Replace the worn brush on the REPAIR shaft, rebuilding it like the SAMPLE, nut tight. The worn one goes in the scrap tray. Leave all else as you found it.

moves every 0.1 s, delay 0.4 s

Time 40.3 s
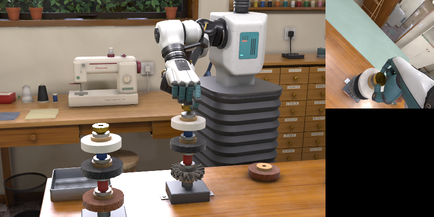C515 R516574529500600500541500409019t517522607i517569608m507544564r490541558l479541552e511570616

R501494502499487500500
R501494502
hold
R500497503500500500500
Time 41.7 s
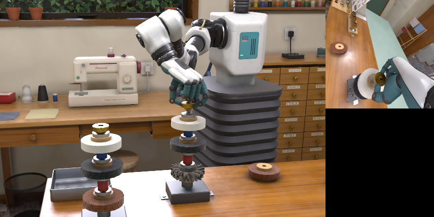C515 R516572529500600500589500454019t517522607i517569608m507545563r490542556l478542551e515552608

R510479501499503500500
R520476500500507500500
R533482498500512501500
R544492496500516500500
R547502495500518500500
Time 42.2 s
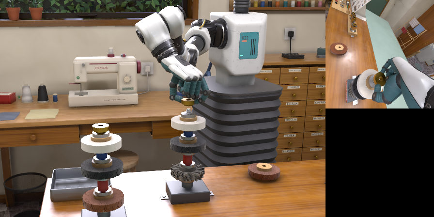C515 R517569529500600500588500453019t517522607i517569608m507544563r490543556l478542551e515551608

R541507496500519500500
R534515497500518500500
R528524498500518500500
R520535499500517500500
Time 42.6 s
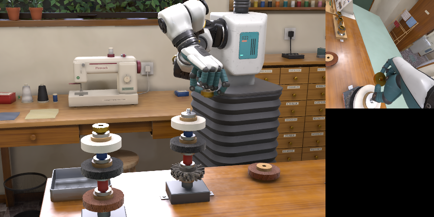C515 R532564527500600500578500437019t516522607i517569608m507545563r490543556l478542551e522555607

R512545500499517500500
R506551501500516500500
R502552501500515500500
R501550501499515500500
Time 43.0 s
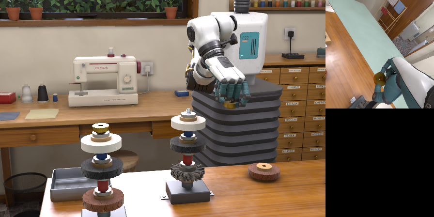C515 R546573525500600500558500418019t516522607i517569608m507545563r490543556l478542551e532566609

R501552502500515500500
R501551502500515501500
R501551501500514501500
R501549501499512500500
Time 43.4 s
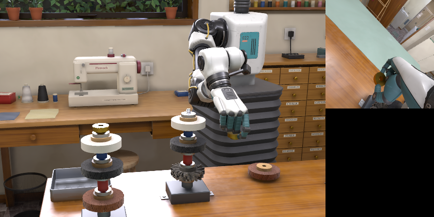C515 R547595525501600500537500407019t516522607i517569608m507545563r490543556l478542551e535581616

R500547502499510500500
R500540502
R500530501
R501519501
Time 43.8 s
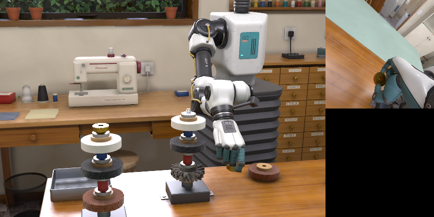C515 R548618525500600500516500401019t516522607i517569608m507545563r490543556l478542551e538591624

R501512502
hold
hold
R501497501
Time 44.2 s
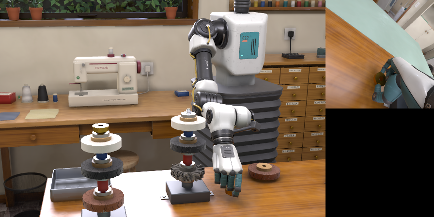C515 R547635525500600500510500400019t516522607i517569608m507545563r490543556l478542551e540596628

R501498501
Rt499508497i502491496
Rt500503499i501497499
Rt500499500i500501500
Rt500496500i499503500
Rt499494501i499505500
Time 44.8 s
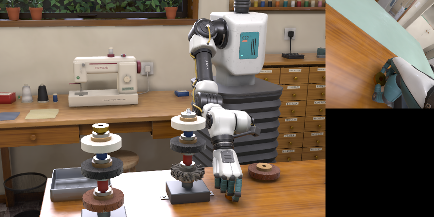C515 R548637525500600500510500401019t516522607i517569608m507545563r490543556l478542551e540596629

Rt499493500i499508499m500499505r500499502l501498502
Rt500497500i500505500m500500506r500498506l500499503
Rm500500506r500499504l501498506
R500496501m500500506r500499503l500499503
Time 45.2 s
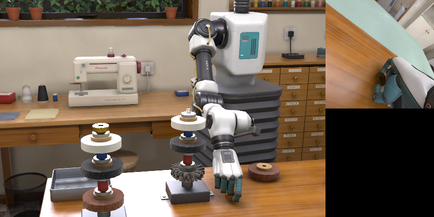C515 R548637525500600500510500401022t516521607i517571608m507545563r490543556l478542551e540596629

R500486501m500499505r500500502
R501473501500501500500r500499505l500499504
R501461501l501499503
R500454501500501499500r500500502
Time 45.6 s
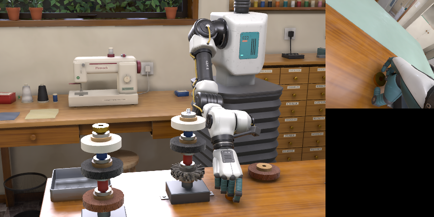C515 R548637525500600500510500401030t516516607i516578608m507544569r490541561l478540554e540596629

R500448502500502496500r500500501l500500501
R499444502500503494500l500500501
R499443501500504493500
R500444501500504493500
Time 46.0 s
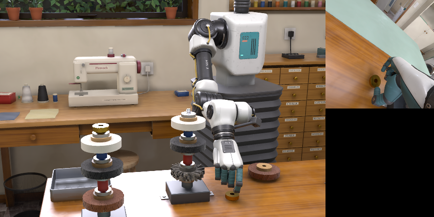C515 R548628525500600500509500400029t516516607i516578608m507543574r490540565l478539559e540595628

R500443501500504493500
R499443502500504493500
R495443503500505493500
R488446503500505492500
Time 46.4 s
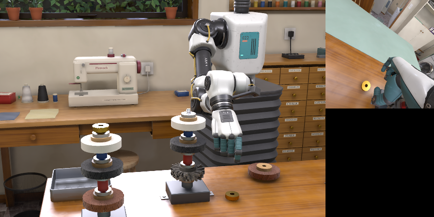C515 R547605525508600499505499400029t516516607i516578608m507543574r490540566l479539560e538590623

R475455505500506490500
R461464507500507489500
R452479509500506490500
R449492509499505491500
